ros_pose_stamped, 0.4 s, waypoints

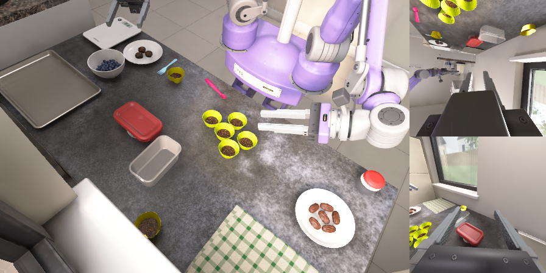R 407 -290 1053, 81 58 -12, 57 -82 -6, 80. L 409 211 1027, 34 -87 -35, 89 42 -16, 25. Camera 809 326 1480, -48 -34 -81, -65 76 7
right_pose: {position: {x: 0.4066, y: -0.2905, z: 1.0533}, orientation: {x: -0.720, y: -0.206, z: -0.625, w: 0.222}}
right_gripper: {position: 0.0800}
left_pose: {position: {x: 0.4095, y: 0.2110, z: 1.0266}, orientation: {x: 0.402, y: 0.718, z: -0.360, w: 0.439}}
left_gripper: {position: 0.0255}

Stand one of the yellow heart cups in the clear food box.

right_pose: {position: {x: 0.4066, y: -0.2906, z: 1.0533}, orientation: {x: -0.719, y: -0.206, z: -0.625, w: 0.223}}
left_pose: {position: {x: 0.3697, y: 0.1286, z: 0.9957}, orientation: {x: 0.606, y: 0.646, z: -0.282, w: 0.370}}
